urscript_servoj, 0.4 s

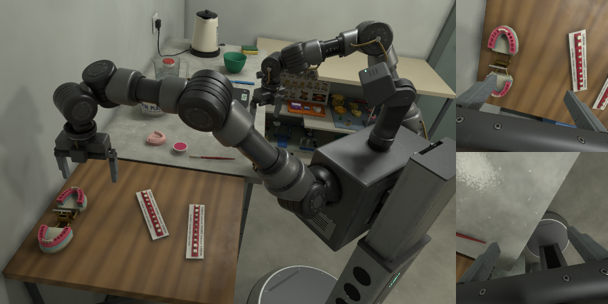R joints 150 -14 -130 90 -28 57 -155, 453 60 121, 0 0 -100, 0 -100 0, 110. L joints -23 145 -27 64 -56 69 49, 390 706 169, 0 -1 -100, -59 -81 0, 110. Torso joints 570. Base. Camera -297 838 774, 61 -51 -61, -58 -81 10
servoj([2.6100, -0.2386, -2.2712, 1.5682, -0.4903, 0.9952, -2.6967]) # right
rq_move(0) # right
servoj([-0.3983, 2.5299, -0.4632, 1.1208, -0.9845, 1.2091, 0.8631]) # left
rq_move(0) # left
set_torso([0.570])
set_base([0.000, 0.000, 0.0000])

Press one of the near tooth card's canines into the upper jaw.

servoj([-0.5140, 2.4587, -0.4550, 0.9760, -0.9096, 1.2119, 0.8660]) # left
rq_move(98) # left
set_base([0.000, 0.000, -0.0004])
